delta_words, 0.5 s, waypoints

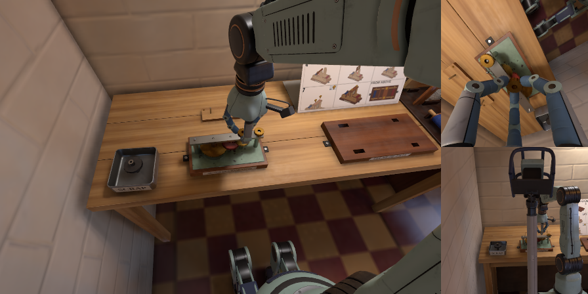R 60 422 331, 0 100 0, -82 0 -57, 22, tips 0 -19 146, 17 10 146, -16 9 147. Base. Camera 575, 0 83 56, 100 0 0

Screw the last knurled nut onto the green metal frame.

R left 112 down 3 away 9 ccw 46 close 15t500510496i487493494m514491493 B500500500
